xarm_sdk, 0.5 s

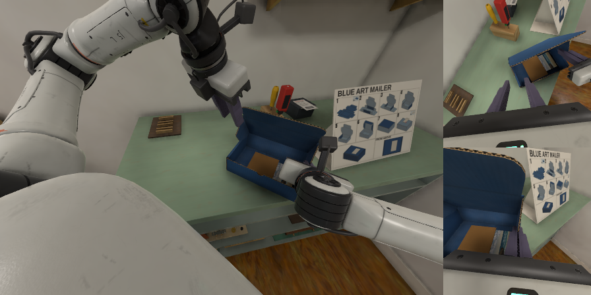R 532 36 112, 84 11 -53, 13 -99 -1, 2. L 423 252 253, 50 4 -87, -13 -98 -12, 41. Base. Head 39 42. Camera 134 53 460, 57 46 -68, 63 -78 0
right.set_servo_cartesian([531.9, 36.2, 111.9, -178.7, -58.0, 6.2])
right.set_gripper_position(13)
left.set_servo_cartesian([423.3, 252.3, 253.2, -172.4, -29.2, -11.3])
left.set_gripper_position(272)
base.move(0.0, 0.0, 0.0)
head.move(39.1, 42.5)

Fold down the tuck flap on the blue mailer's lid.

right.set_servo_cartesian([531.0, 32.2, 106.5, -179.3, -58.2, 8.1])
right.set_gripper_position(1)
left.set_servo_cartesian([513.8, 196.8, 308.1, -168.5, -14.4, -34.8])
left.set_gripper_position(688)
